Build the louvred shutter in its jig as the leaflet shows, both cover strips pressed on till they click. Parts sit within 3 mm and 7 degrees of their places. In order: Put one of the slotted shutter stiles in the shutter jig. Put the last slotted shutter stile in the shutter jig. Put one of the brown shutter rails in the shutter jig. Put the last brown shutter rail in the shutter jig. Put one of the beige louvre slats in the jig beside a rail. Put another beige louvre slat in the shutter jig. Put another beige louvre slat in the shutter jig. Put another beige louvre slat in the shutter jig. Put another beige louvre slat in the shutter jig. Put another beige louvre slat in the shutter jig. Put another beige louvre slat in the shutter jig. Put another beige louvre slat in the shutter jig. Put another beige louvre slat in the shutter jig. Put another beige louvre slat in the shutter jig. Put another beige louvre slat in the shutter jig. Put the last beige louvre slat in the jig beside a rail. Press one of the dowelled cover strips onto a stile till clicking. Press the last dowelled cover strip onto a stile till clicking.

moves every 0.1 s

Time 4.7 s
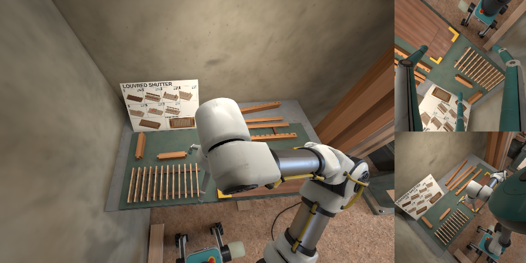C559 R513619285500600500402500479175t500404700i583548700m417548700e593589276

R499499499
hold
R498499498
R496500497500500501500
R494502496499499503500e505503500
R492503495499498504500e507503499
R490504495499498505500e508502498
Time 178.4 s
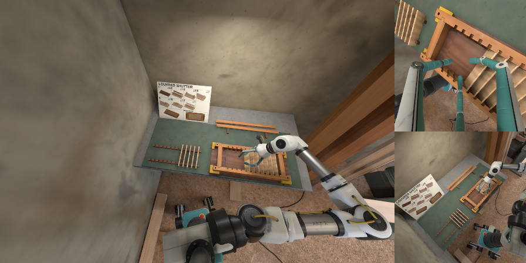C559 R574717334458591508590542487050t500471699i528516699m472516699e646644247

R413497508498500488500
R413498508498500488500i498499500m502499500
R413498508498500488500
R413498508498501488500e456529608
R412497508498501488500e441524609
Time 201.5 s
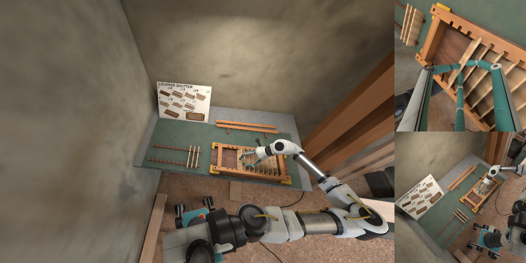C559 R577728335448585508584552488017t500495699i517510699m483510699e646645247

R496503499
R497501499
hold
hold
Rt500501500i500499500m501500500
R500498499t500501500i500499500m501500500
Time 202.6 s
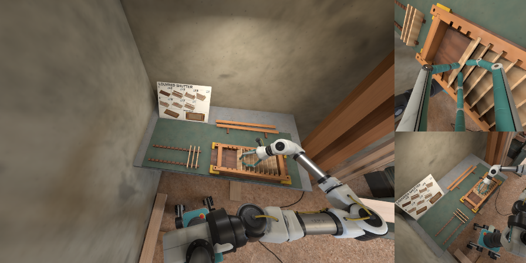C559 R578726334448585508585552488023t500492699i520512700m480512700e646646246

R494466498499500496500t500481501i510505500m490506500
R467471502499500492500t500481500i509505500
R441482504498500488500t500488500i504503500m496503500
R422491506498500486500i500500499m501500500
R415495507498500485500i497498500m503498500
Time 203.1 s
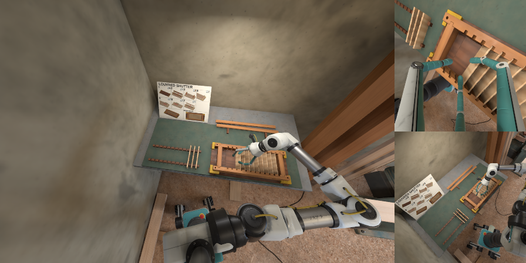C559 R565717336458591506590542487052t500471699i529517700m471517700e645647258

R413497507498500484500i497498500m503497500
R413497507498500484500i497498500e457526613
R413497507498501484500
R413497507498501484500m501500500
R413497506498501484500
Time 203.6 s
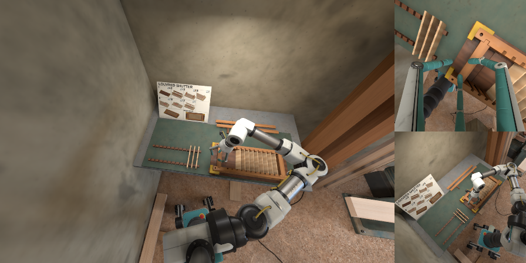C559 R532717338480598502597520486046t500471699i526515699m474514700e627657304

R412498506498500485500e402502591
R412498505499500485500e395496577
R414500505499500485500e393493562
R423508504499500486500
R436517503499500488500
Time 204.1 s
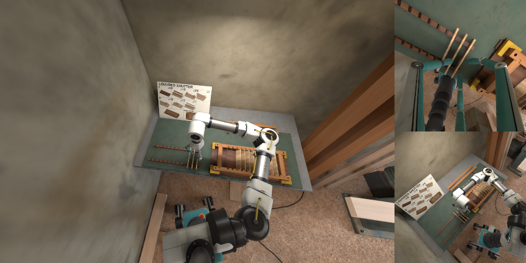C559 R499718341502600499599498486046t500471699i526515699m474515700e585657336

R458523502
R477523500
R491517500501500499500
R498511499
R499505499
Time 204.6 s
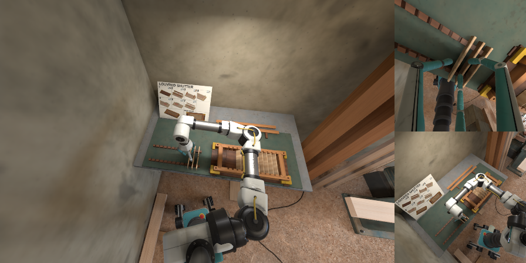C559 R489726342509600498599491486046t500471699i526515699m474515700e571660340

hold
hold
R499500499
hold
hold
hold
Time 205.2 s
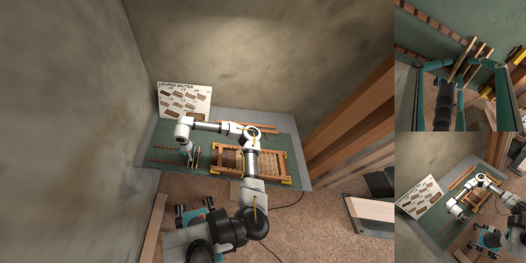C559 R489727342509600499599491486046t500471699i526515699m474515700e571660340

R499506498
R499514498
R499519498
R499519498
R499513499
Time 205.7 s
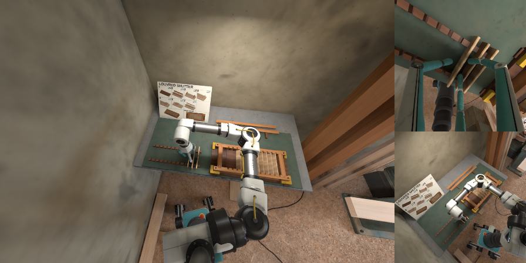C559 R489733342509600499599491486046t500471699i526515699m474515700e571663340

hold
hold
hold
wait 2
Rt500512500i492495500m508495499
Rt500510501m508495499
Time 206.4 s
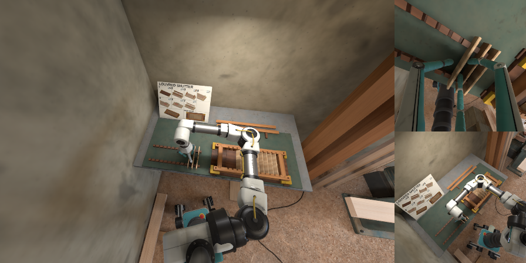C559 R489734342509600499599491486036t500477699i522512699m478512699e571664340

Rt500511501m507496500
Rt500512499
Rt500514498
Rt500511498
Rt500505500
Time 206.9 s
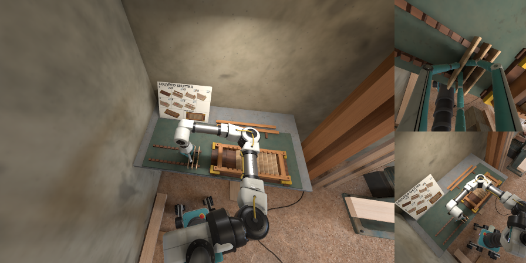C559 R489734342509600499599491486019t500493699i518511699m483511700e571664340

Rt500507500
Rt500509499i499498500m500498499
Rt500511497m500497499
Rt500511496i498496500m501495499
Rt500510495i498493500m501493499
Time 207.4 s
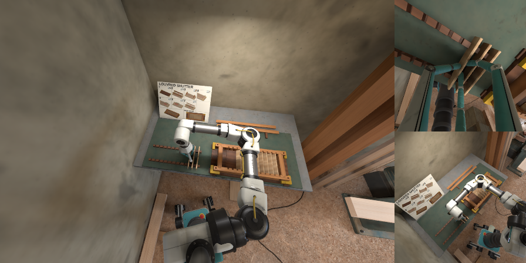C559 R489734342509600499599491486018t500496700i517512700m482512700e571664340

Rt500510494i498491499m502491499
hold
hold
R499489498
R499477498
R500461499500500501500
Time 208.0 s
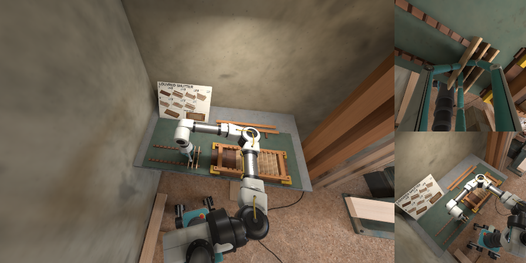C559 R489732342509600499599491486017t500496698i517511700m483511700e571663340

R505452499
R524453497500500505500
R545461495501500508500
R567475493501500512500
R579487492501500515500
